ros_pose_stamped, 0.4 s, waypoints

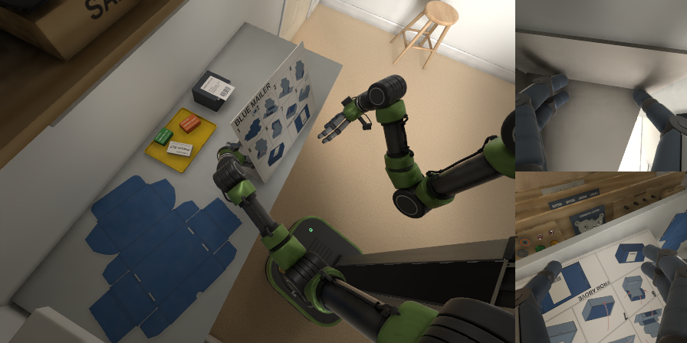R 407 -247 918, 27 53 -80, -18 85 50, 99, tips 0 -59 146, 12 58 146, -12 58 146. L 589 -31 823, -4 -73 -68, 99 4 -10, 79, tips 0 49 145, 12 -48 146, -12 -48 147. Base. Camera 355 304 1617, 18 -35 -92, -77 -64 9
right_pose: {position: {x: 0.4072, y: -0.2472, z: 0.9180}, orientation: {x: -0.052, y: 0.948, z: 0.273, w: 0.156}}
right_gripper: {position: 0.0995}
right_thumb: {thumb_x: 0.0000, thumb_y: -0.0588, thumb_z: 0.1457}
right_index: {index_x: 0.0115, index_y: 0.0578, index_z: 0.1462}
right_middle: {middle_x: -0.0115, middle_y: 0.0578, middle_z: 0.1462}
left_pose: {position: {x: 0.5890, y: -0.0308, z: 0.8231}, orientation: {x: 0.623, y: 0.674, z: -0.307, w: 0.252}}
left_gripper: {position: 0.0794}
left_thumb: {thumb_x: 0.0000, thumb_y: 0.0486, thumb_z: 0.1455}
left_index: {index_x: 0.0115, index_y: -0.0480, index_z: 0.1464}
left_middle: {middle_x: -0.0115, middle_y: -0.0479, middle_z: 0.1466}
base: {forward: 0.0000, left: 0.0000, turn_left: 0.000}

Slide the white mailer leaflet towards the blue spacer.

right_pose: {position: {x: 0.4072, y: -0.2473, z: 0.9179}, orientation: {x: -0.052, y: 0.948, z: 0.274, w: 0.156}}
right_gripper: {position: 0.0999}
right_thumb: {thumb_x: 0.0000, thumb_y: -0.0590, thumb_z: 0.1456}
right_index: {index_x: 0.0115, index_y: 0.0573, index_z: 0.1468}
right_middle: {middle_x: -0.0115, middle_y: 0.0573, middle_z: 0.1468}
left_pose: {position: {x: 0.6117, y: -0.1921, z: 0.8232}, orientation: {x: 0.622, y: 0.674, z: -0.307, w: 0.253}}
left_gripper: {position: 0.0798}
left_thumb: {thumb_x: 0.0000, thumb_y: 0.0480, thumb_z: 0.1456}
left_index: {index_x: 0.0115, index_y: -0.0476, index_z: 0.1464}
left_middle: {middle_x: -0.0115, middle_y: -0.0474, middle_z: 0.1466}
